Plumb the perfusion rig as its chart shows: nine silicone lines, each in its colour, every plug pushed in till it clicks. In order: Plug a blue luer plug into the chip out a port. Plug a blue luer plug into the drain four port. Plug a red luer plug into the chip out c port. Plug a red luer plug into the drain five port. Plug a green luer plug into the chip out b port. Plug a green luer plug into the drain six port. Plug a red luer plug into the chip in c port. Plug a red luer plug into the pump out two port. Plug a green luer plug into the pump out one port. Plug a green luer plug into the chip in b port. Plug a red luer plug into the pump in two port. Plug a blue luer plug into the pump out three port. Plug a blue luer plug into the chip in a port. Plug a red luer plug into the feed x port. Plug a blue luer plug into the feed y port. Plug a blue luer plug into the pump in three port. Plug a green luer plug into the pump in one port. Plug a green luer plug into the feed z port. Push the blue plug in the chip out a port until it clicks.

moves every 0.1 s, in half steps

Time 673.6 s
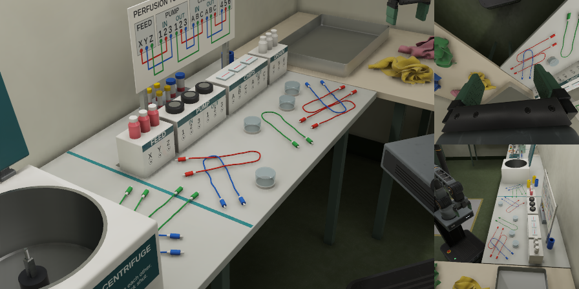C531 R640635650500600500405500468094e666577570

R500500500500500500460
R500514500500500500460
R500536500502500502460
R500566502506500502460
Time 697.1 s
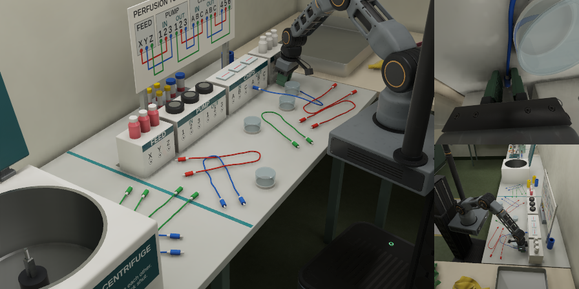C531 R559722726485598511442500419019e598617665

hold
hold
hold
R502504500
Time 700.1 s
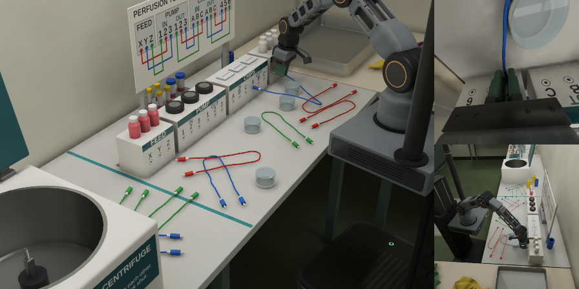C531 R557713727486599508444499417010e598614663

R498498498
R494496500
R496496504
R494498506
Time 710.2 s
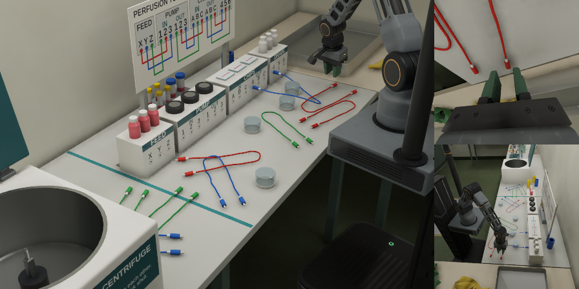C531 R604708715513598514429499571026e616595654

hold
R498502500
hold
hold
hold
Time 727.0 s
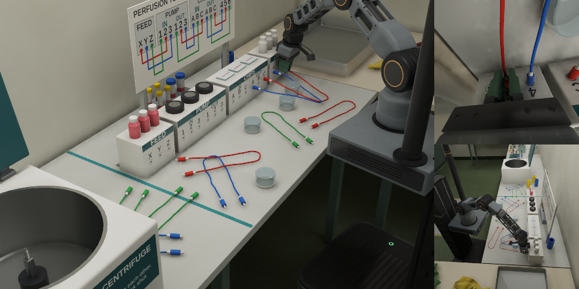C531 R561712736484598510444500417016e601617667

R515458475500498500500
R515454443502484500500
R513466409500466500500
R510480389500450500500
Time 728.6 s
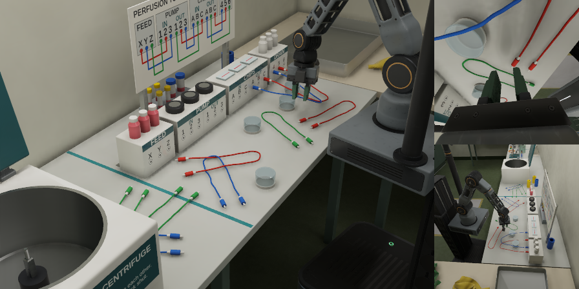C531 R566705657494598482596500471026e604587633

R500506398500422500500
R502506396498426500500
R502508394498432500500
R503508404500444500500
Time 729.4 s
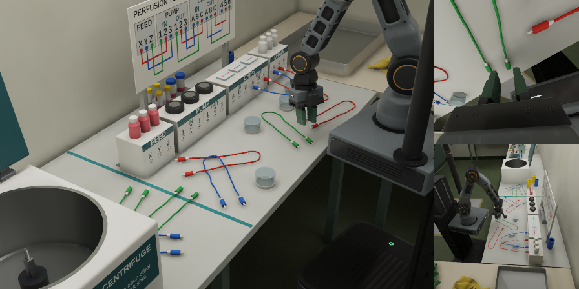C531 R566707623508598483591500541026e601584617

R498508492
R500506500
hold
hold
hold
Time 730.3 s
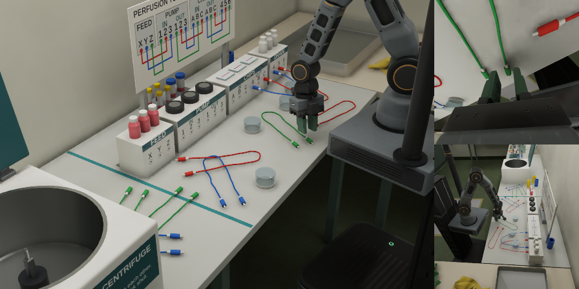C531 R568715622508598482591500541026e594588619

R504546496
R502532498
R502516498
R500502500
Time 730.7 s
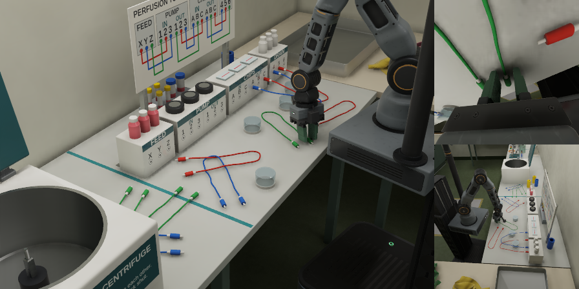C531 R568721621508598483591500541026e589591621

hold
R500500500
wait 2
R500502500
R500504500500500500474
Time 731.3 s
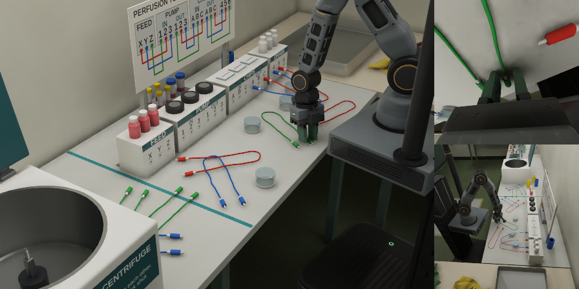C531 R568722621508598482591500541026e588591621

hold
hold
hold
hold
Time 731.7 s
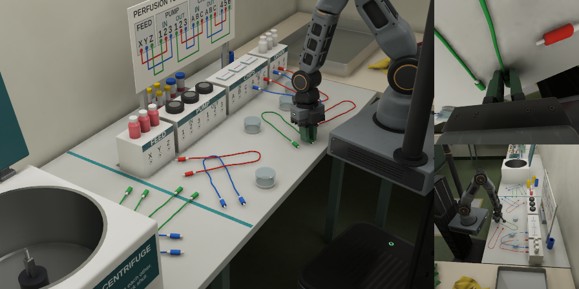C531 R569722621508598483591500541012e588591621

hold
hold
hold
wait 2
R500482502
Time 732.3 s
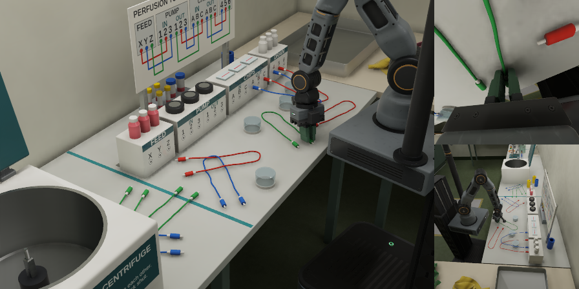C531 R568722621508598483591500541010e588591621

R500458508500506500500
R503432518500528500500
R504416530500554498500
R504410538498570498500
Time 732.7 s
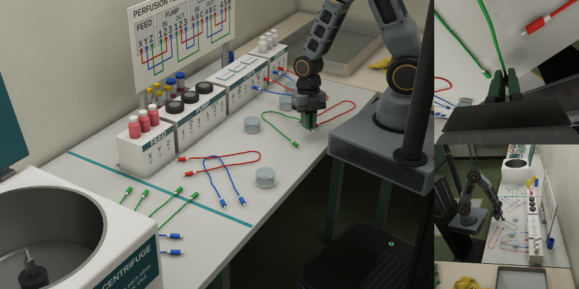C531 R568709625504598481598500522010e601584619

R504416540498578500500
R504422540500584500500
R502426540500586498500
R500432540500586498500
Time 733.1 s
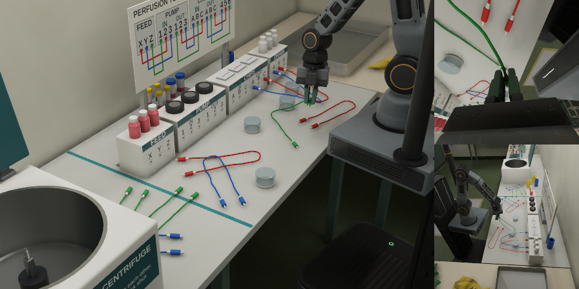C531 R569694632494598481596500471010e619578614

R496436542500586500500
R495442546500586500500
R489446551500586500500
R483452557500586500500
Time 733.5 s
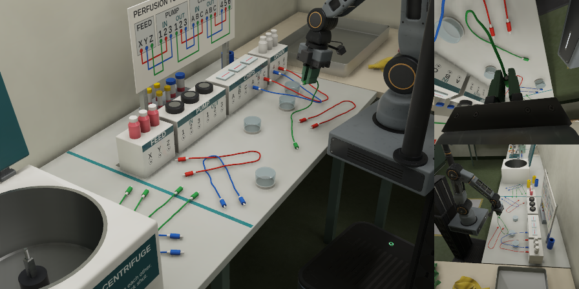C531 R568679643484598490553500415010e629576608

R477460561500586500500
R468472568500584500500
R462484572500584500500
R456498579500584500500
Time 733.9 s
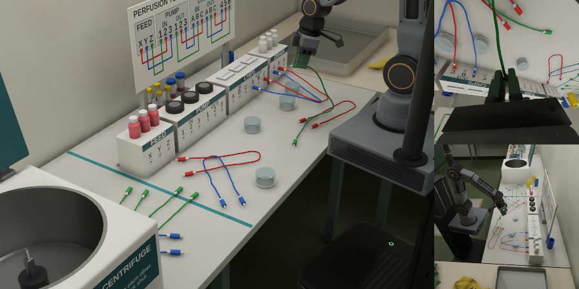C531 R562673657481598501494500400010e626577611

R455512583500580500500
R457534589500568500500
R461556592500552500500
R469578590500530502500
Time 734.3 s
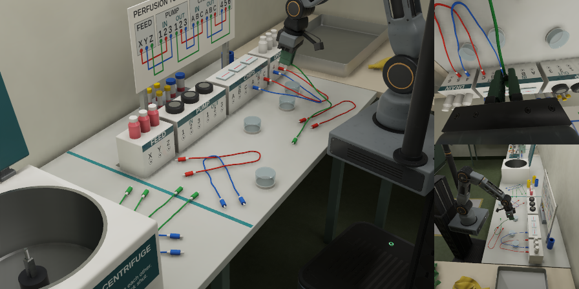C531 R553679675484598509448500415010e612581624

R479592583502510502500
R486600575
R488602571
R485592561
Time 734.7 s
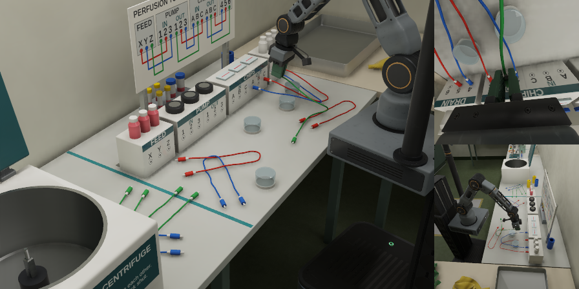C531 R549697690484598511444500417010e600592640

R483578551
R480554537
R479536525
R483516513
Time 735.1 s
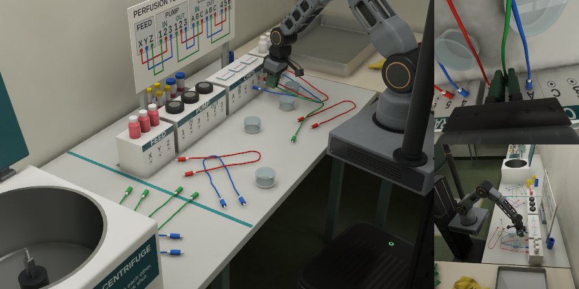C531 R546711700484598511444500417010e593602649

R488506507
hold
hold
hold
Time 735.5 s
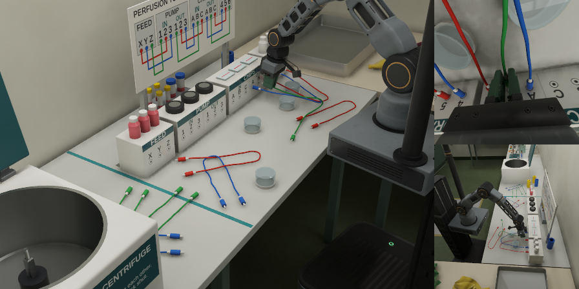C531 R544713701484598511444500417010e592604650

hold
hold
hold
hold
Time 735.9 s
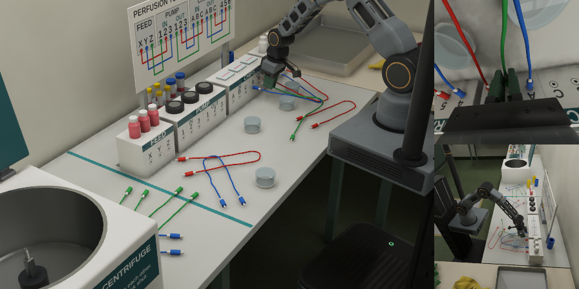C531 R544713701484598511444500417010e592604650

hold
hold
hold
hold
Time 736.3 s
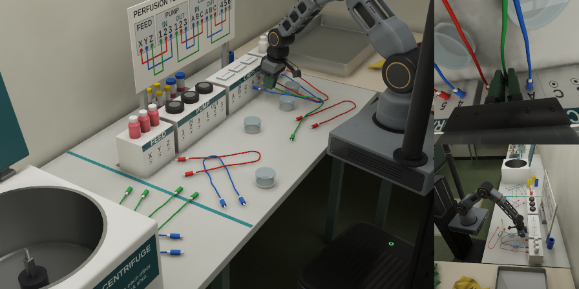C531 R544713701484598511444500417010e592604650

hold
hold
hold
hold
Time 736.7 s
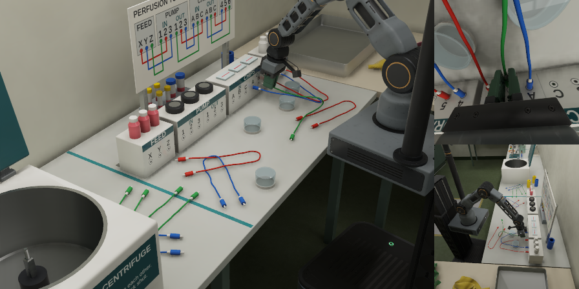C531 R544713701484598511444500417010e592604650

R494500504498500498500
R486500509498500496500
R483502513
R483502511
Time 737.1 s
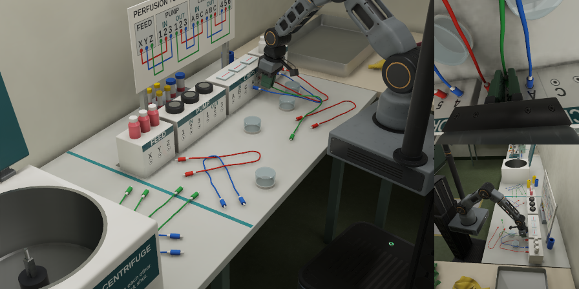C531 R541713702485598510444500417010e591606651

R479500515
R471500520500500500500
R471500520
R473500520
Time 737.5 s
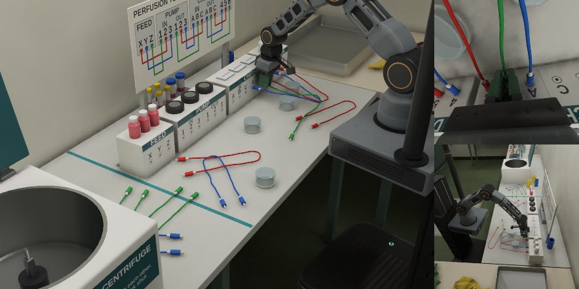C531 R539713704488599508444500417010e589609652

R477500517
R481500515
R490502509
R500502502
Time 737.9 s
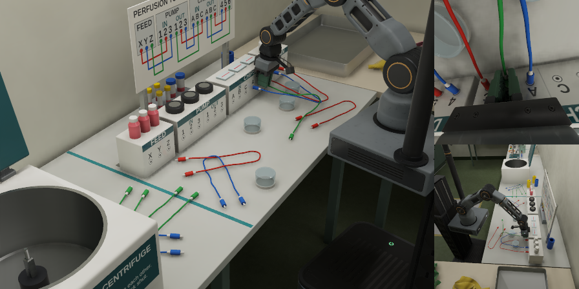C531 R539713704488599508444500417010e589609652

R502502500
R502500500
hold
hold
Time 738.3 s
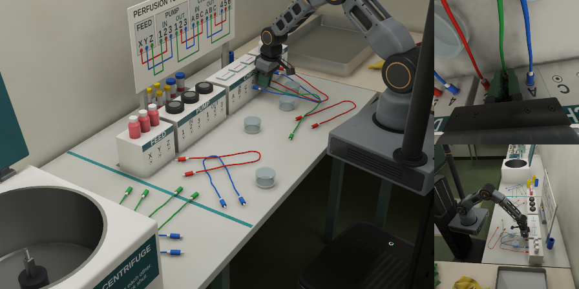C531 R539713704486599510444500417010e589607652

hold
hold
R504500500
hold
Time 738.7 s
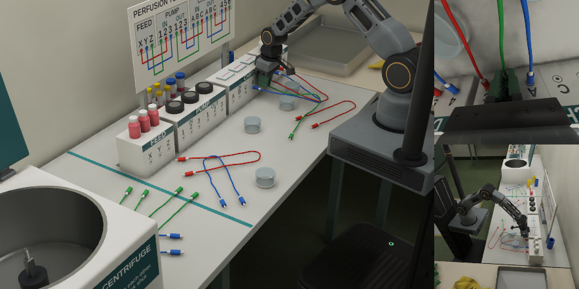C531 R539713704486598510444500417010e590607652

hold
R502500500500500500510
R504496498500500500516
R510478491
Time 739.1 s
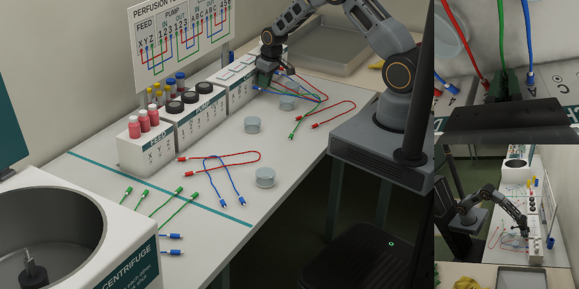C531 R539713704485598510444500417010e590607652

R517458479500498500500
R525450451500484500500
R530466420500464500500
R529482404500444500500
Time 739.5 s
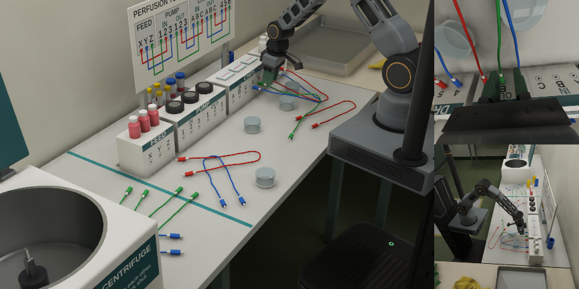C531 R544705694484598508455500411026e595598645

R526494398500430500500
R521502403500424500500
R519504405500420500500
R517504407500418500500
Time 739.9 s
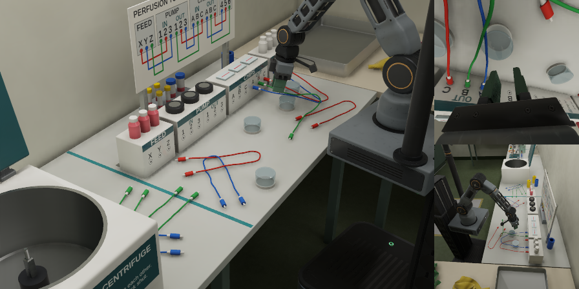C531 R549704673482598499507500400026e599590636

R515504409498418500500
R517504409498416500500
R517506409498418500500
R517508407500420500500
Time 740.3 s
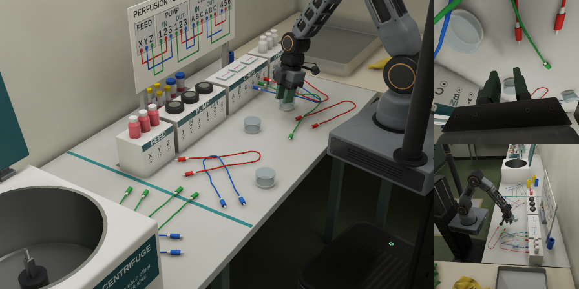C531 R552705656485598490557500417026e600587629

R517508405500426500500
R517508411498438500500
R516510423498452500500
R513508439498468500500
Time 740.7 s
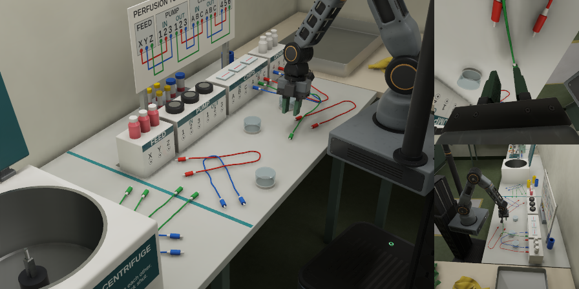C531 R556707636492598483591500458026e599585623

R508506458498482500500
R503506478498492500500
R502508494
R500506500
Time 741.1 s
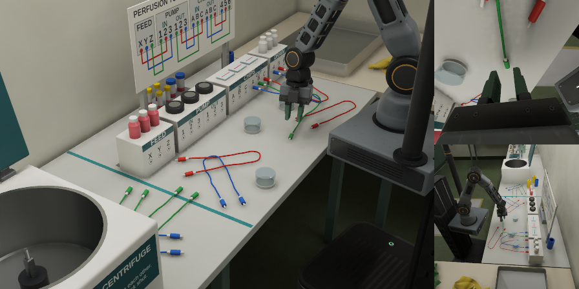C531 R557708630494598482594499466026e599585621

hold
hold
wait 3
R498500500
hold
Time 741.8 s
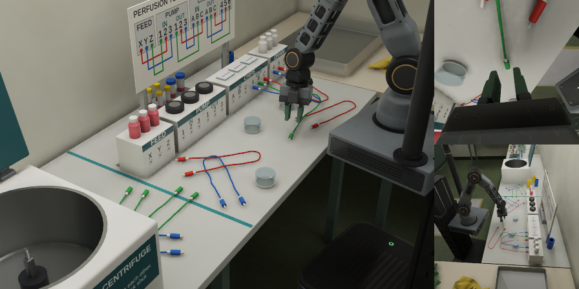C531 R557708630494598481594499466026e598586621

hold
hold
R498518498
R498536496
R498548494
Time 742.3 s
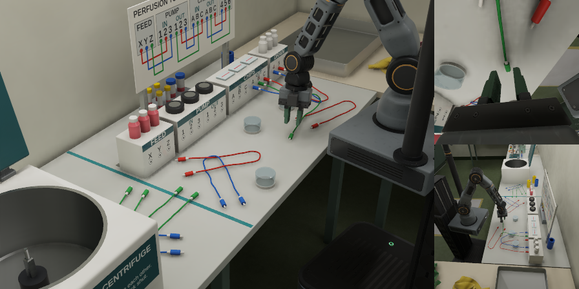C531 R556712629494598481594499466026e595588622

R498548494
R498540494
R498528496502500502500
R500518498
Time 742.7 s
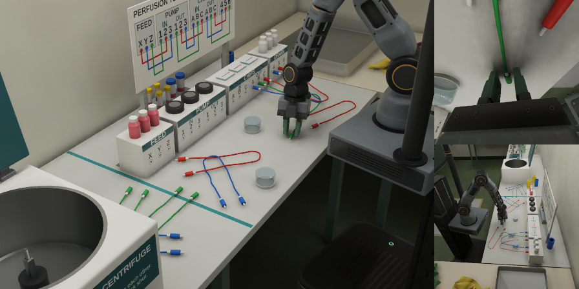C531 R556721628494598482594500466026e588592624

R500512500
hold
R500502500500498500473
hold
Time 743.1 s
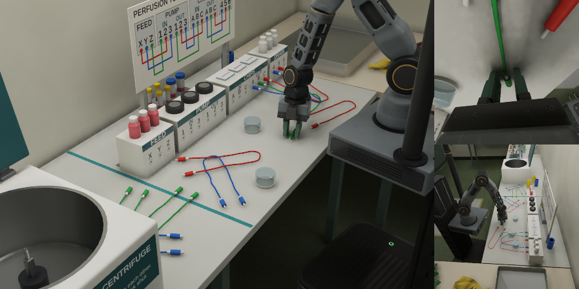C531 R556722628494598482594500466026e587593625

R498504500
hold
hold
hold
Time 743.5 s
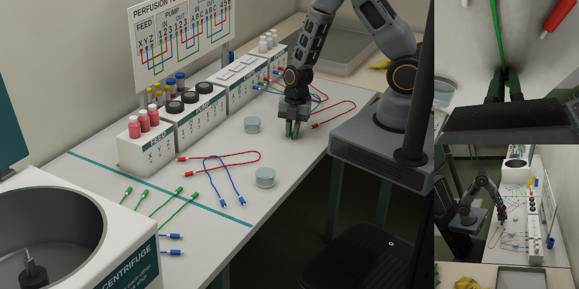C531 R556722628494598482594499466012e587593625

hold
R498504500
hold
hold
R502484508
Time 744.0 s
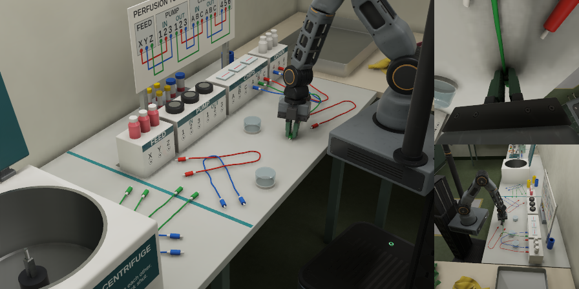C531 R556722628494598482594500466011e587593625

R507462518
R523444547
R536438576500504500500
R543442596500516498500
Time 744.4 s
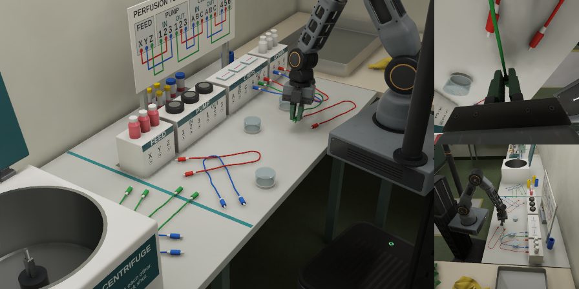C531 R561710640492598482593501464011e598587626

R546448604500530498500
R546452610500544498500
R546456610500554500500
R538462608502562500500
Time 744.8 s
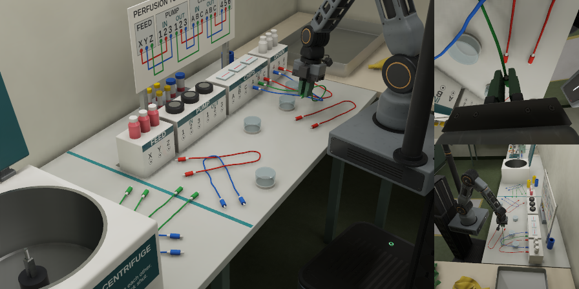C531 R571700662487598485577500436011e609584630

R530468610502566498500
R518474615500570498500
R510482616500570500500
R502488616500572500500
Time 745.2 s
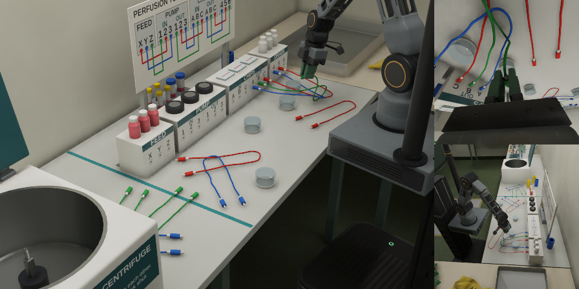C531 R574695686482598493536500407011e613585637

R494492616500572500500
R488496617502570500500
R487500619502570500500
R489506619500566500500
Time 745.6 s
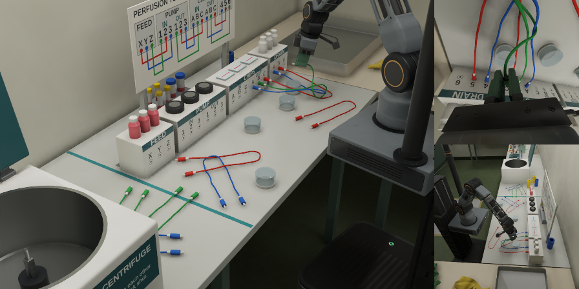C531 R572695710481598502485500401011e611592648

R493512621500564500500
R502530616502558500500
R514546607502550500500
R517562585502534500500
